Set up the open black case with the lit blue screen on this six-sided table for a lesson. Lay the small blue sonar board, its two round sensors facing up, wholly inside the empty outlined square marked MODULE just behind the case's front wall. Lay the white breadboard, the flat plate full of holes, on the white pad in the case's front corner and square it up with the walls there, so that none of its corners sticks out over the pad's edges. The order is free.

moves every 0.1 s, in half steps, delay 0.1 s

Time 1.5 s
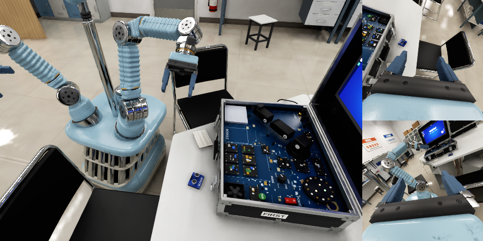C543 R350592397600507505502529404094e303586473 L495600385481555419402487514077e440583475

L562552490515468490500
L561566492513470490500
L557578493511470488500
L549590495508472490500
L538594497506478491500
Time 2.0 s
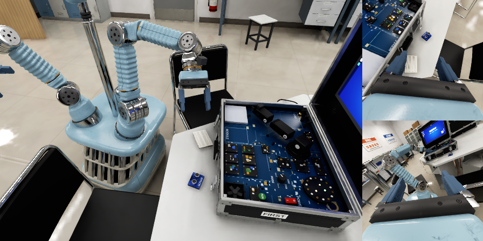C543 R350592397600507505502529404094e303586473 L510618382509566425401496485077e437580467

L528584499503486493500
L516570499502492496500
L507552500
L503536501
L501518502
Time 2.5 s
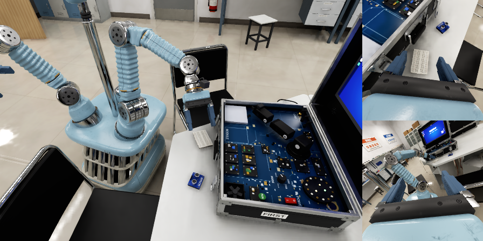C543 R350592397600507505503529404094e303586473 L516637382518567428403500476077e439580465

hold
hold
L498498501
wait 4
L501496502
L502494503
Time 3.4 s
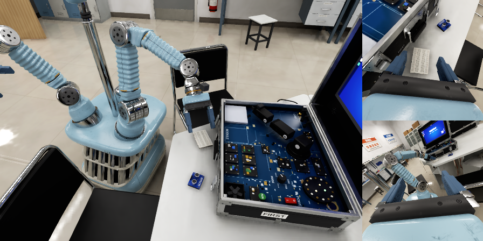C543 R350592397600507505503529404094e303586473 L516639382518567428403500476077e440580466

hold
hold
L500500500500498500491
L504508491
L507518481499496498500
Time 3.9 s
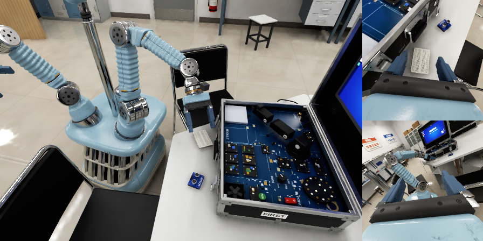C543 R350592397600507505503529404094e303586473 L516639382518567428403500475068e440580465

L508526483
L504526491
L501522497
L500516500
L501510502
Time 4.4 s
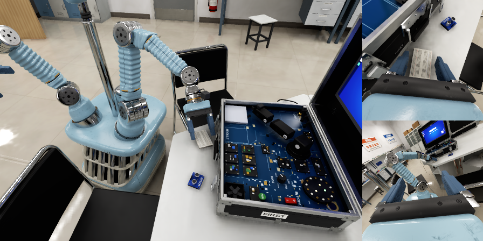C543 R350592397600507505503529404094e303586473 L517646379520567428404500474068e444579464

hold
hold
L500496500500500500480
hold
hold
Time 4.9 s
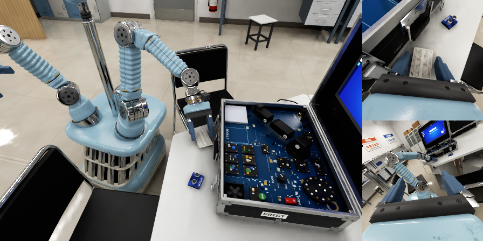C543 R350592397600507505503529404094e303586473 L517647378520567428404500474056e445579464

hold
hold
L501498502500500500492
hold
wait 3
L499478503
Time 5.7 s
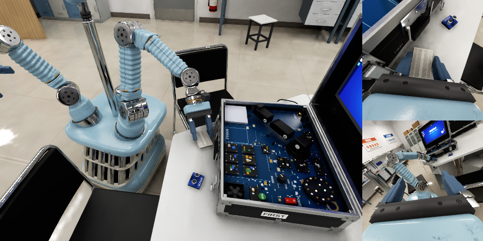C543 R350592397600507505503529404094e303586473 L517647378520567428404500474053e445579464

L499456503
L499436503500506500500
L500424504498512501500
L504408510498520501500
L511402514500526500500
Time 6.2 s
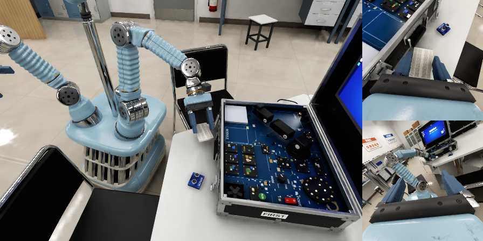C543 R350592397600507505503529404094e303586473 L517635379517567428403500478053e441579464

L536420527500528500500
L561446537498530501500
L577474544498528501500
L577494544499522498500
L568504538499516498500
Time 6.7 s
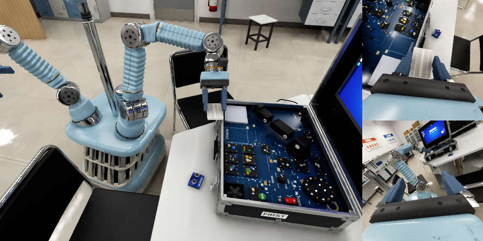C543 R350592397600507505503529404094e303586473 L528618387498567426400499502053e455580458

L554506530500512500500
L539504521500510500500
L525502513500506500500
L511498507
hold
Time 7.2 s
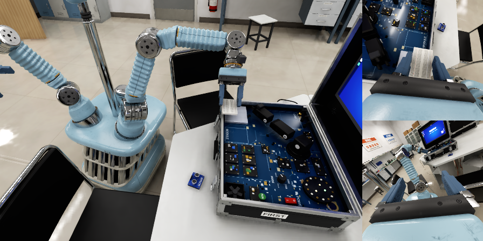C543 R350592397600507505502529404094e303586473 L541619394490567426401500514053e468582446

L499496503499500498500
hold
hold
L517502501
L533506500
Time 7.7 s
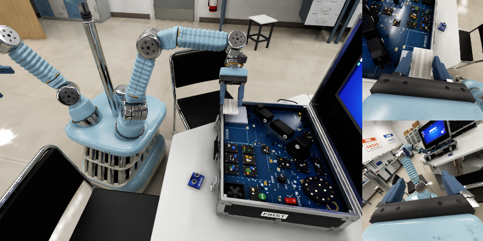C543 R350592397600507505503529404094e303586473 L541619394490567426401500514053e468582445

L534516498500502500500
L523522500
L513522501
L505518504
L499514503
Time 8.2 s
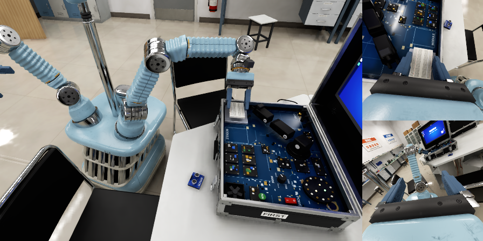C543 R350592397600507505502529404094e303586473 L548624394489567426401500515053e475586428

L499512503
hold
L499500503502500499510
L498500501502500499509
hold
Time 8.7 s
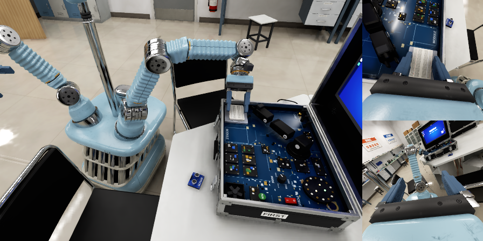C543 R350592397600507505503529404094e303586473 L548627394489567426401501515054e475586427

R498496501
hold
hold
hold
L501476502
L498456501
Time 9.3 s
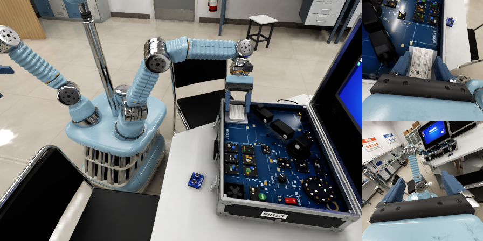C543 R350592397600507505503529404094e303586473 L548627394490567427401501515062e475586428

L492446498498496501500
L487444494495490503500
L483448487488480503500
L478454481482472502500
L471456473476470499500
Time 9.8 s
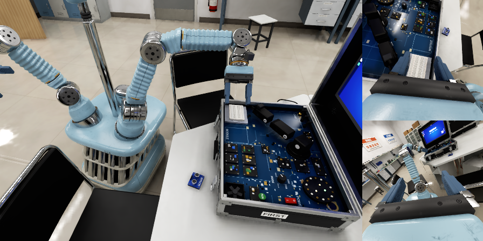C543 R350592397600507505503529404094e303586473 L546616392494564424400499507062e470583443

L468462468475472497500
L467466466475474497500
L468468464472476496500
L469472462471476495500
L468474461472476494511
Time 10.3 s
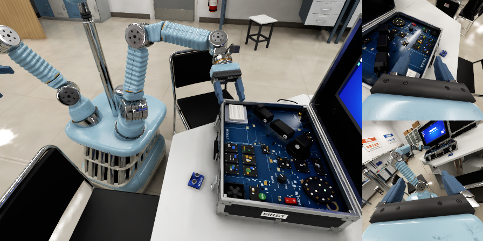C543 R350592397600507505503529404094e303586473 L538606383516545412402500482062e455581463

L465476458474476493500
L464478454473474491500
L465482451475474490500
L464486450478472490500
L463492448483472492500e595556573
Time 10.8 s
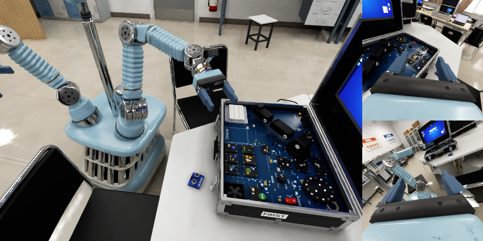C543 R350592397600507505503529404094e303586473 L529601370539520410408500460073e447584476

L465500451489474493500e623558546
L465500448492472495500e596528492
L460506440496466498500e543482437
L461516437502466503500e504456408
L467524443511468510500e489454403
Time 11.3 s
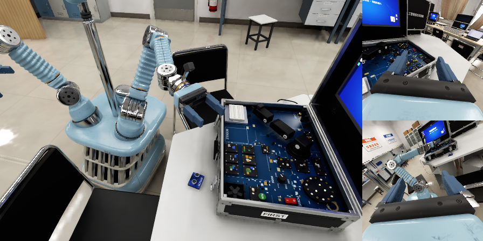C543 R350592397600507505502529404094e303586473 L519601356562510422422500438073e468591480

L474530455515472517500
L480534465517476520500
L484534470519478523500
L484536475520482525500
L486538481519484526500
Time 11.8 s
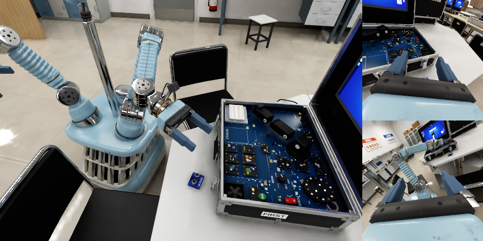C543 R350592397600507505502529404094e303586473 L512610343576530442440499420073e466583457

L488538484517484527500
L489538486518484529500
L491540489516484530500
L493540493516486530500
L494542494515486528500
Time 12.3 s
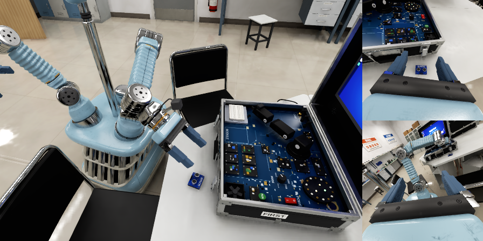C543 R350592397600507505502529404094e303586473 L508621339572557461452500412073e466581442

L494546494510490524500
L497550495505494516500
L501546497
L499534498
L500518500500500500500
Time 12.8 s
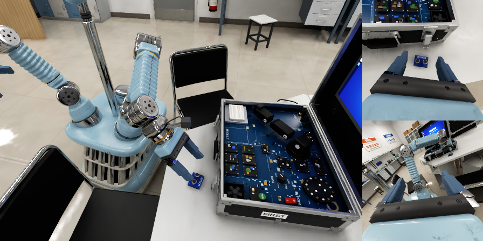C543 R350592397600507505502529404094e303586473 L507634337563572472459500409073e466582433

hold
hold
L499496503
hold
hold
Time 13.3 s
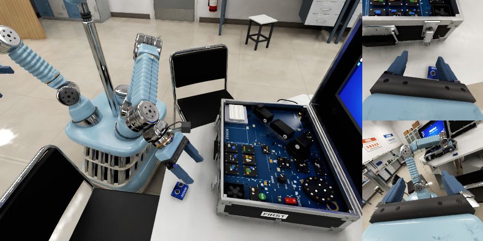C543 R350592397600507505503529404094e303586473 L507637337563572472459500409073e466582432

hold
L486498492
L468498482
L450498472
L442498468
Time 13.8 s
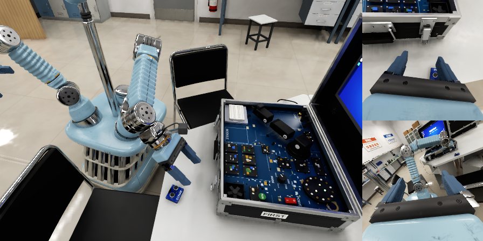C543 R350592397600507505502529404094e303586473 L504637335563572472459500409073e466582431

L445498468500502500500
L454498475
L466498483
L478498488
L490498495
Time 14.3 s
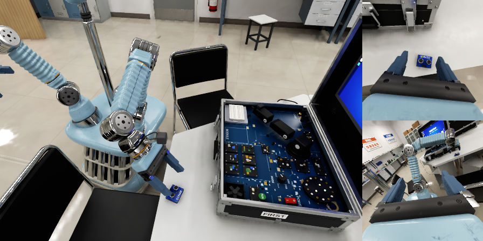C543 R350592397600507505503529404094e303586473 L491638328563572471459500409073e464583423

hold
hold
L501496502
hold
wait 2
L510510494501500497497
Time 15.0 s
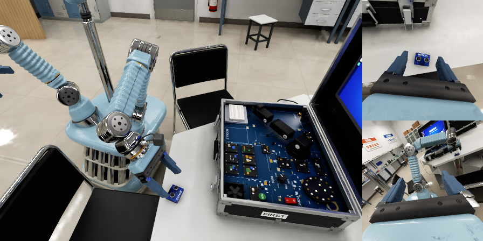C543 R350592397600507505503529404094e303586473 L490638327563572471459500409073e464583422

L520524487501502497500
L519532488
L512528493
L505524497
L503520501
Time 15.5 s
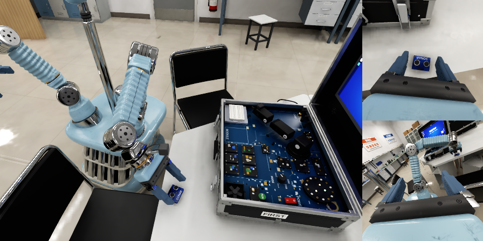C543 R350592397600507505502529404094e303586473 L493645324564572471458501409070e464584419

L501512502
hold
hold
L499496503500500500473
hold
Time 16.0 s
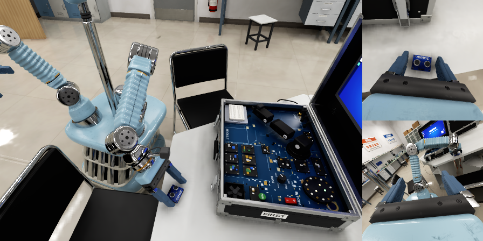C543 R350592397600507505503529404094e303586473 L494647324564572471458501409070e464584418

hold
hold
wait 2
L500496500500500500492
hold
hold
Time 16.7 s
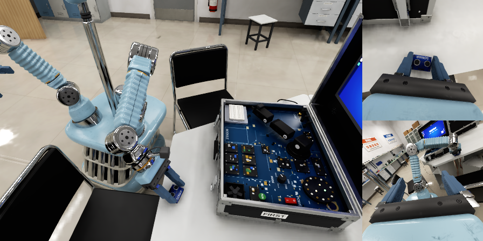C543 R350592397600507505503529404094e303586473 L494647324564572471458501409048e464584418

hold
L499498503498500501504
hold
hold
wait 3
L501476502
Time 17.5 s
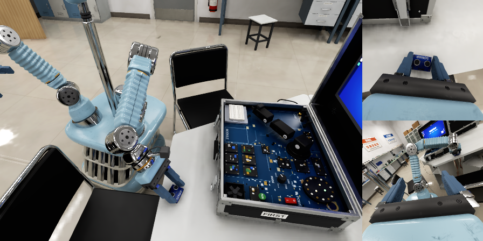C543 R350592397600507505503529404094e303586473 L493647324563572471458500409048e464584418

L505454504
L515434517500496500500
L525424529499492498500
L537416540500490500500
L546416547500488500500
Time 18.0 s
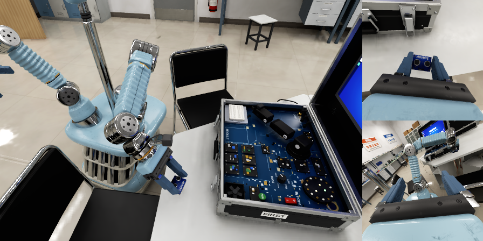C543 R350592397600507505503529404094e303586473 L496635327564572472460500408048e464583423

L558428558500486500500
L567446569501486497500
L574466577501488497500
L575482578500488500500
L578494579500488500500
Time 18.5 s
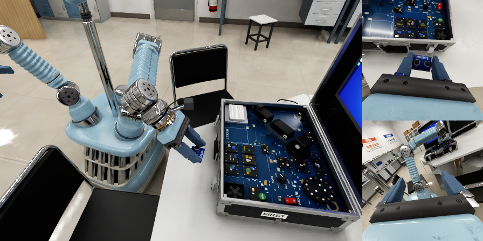C543 R350592397600507505503529404094e303586473 L512620343567571480471500404048e466582435

L579498581500488500500
L575500578500488500500
L570500574500490500500
L562500565500490500500
L550498554500492500500
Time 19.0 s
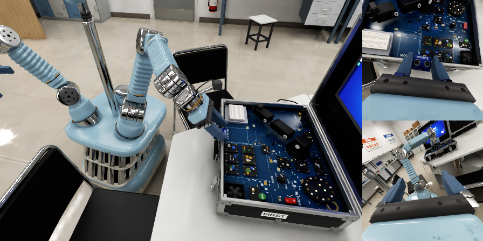C543 R350592397600507505503529404094e303586473 L532620363568572487481500402048e467582447

L534496535500494500500
L523496526
hold
L503498505
hold
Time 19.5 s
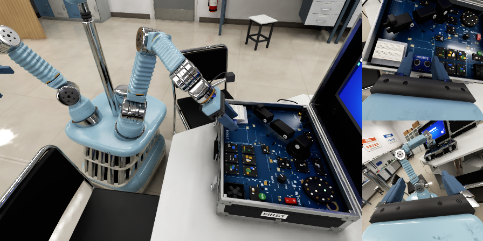C543 R350592397600507505503529404094e303586473 L541620372569572490485500401048e467582450

hold
hold
L513506499
L527516497499500498500
L528526499
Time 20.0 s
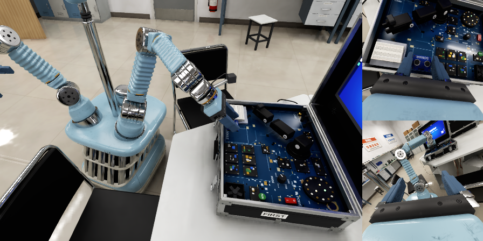C543 R350592397600507505503529404094e303586473 L543621371569572490485500401048e467582450

L519530500
L509528499
L503520501
L499514503
L499510503
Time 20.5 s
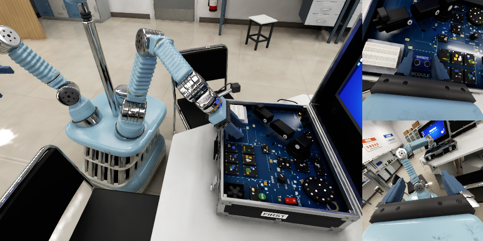C543 R350592397600507505502529404094e303586473 L547629371569571490485500401048e467582447

L499506503
hold
hold
L501498502500500500511
hold
hold
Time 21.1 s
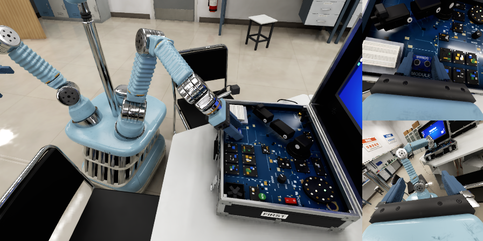C543 R350592397600507505503529404094e303586473 L547630371569571490485500401053e467582447

hold
L498486501
L497468502
L492452503
L483444503
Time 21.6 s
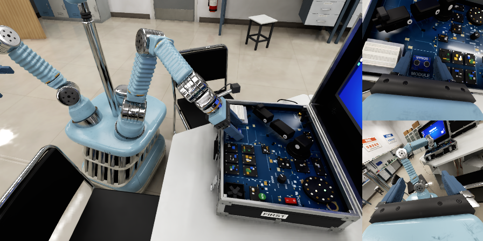C543 R350592397600507505503529404094e303586473 L546628371569571490485500401059e467582447

L473442505500500500523
L467448507
L468458506
L475470506
L486482504
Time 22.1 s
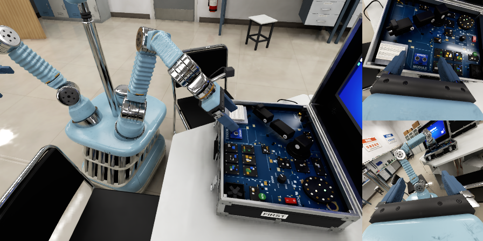C543 R350592397600507505503529404094e303586473 L540615372569571490485500401082e467582451

hold
hold
L501496502
hold
hold
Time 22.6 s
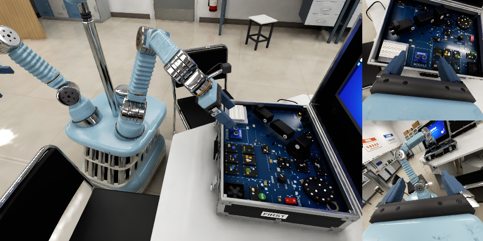C543 R350592397600507505503529404094e303586473 L538613372569571490485500401082e466582451

hold
hold
hold
hold
hold
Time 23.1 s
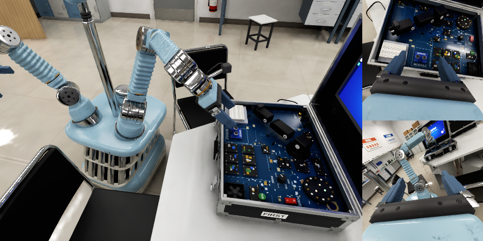C543 R350592397600507505503529404094e303586473 L538613372569571490485500401082e466582451

done
